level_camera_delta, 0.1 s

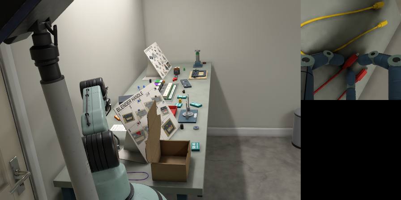R -366 757 1381, -25 80 -54, -95 -30 -1, 29, tips 0 -23 133, 19 11 133, -20 11 133. Base. Camera 1629, -3 34 94, 100 9 0

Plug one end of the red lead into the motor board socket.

R500504500500500500501t500500500i500500500m500500500 B500500500
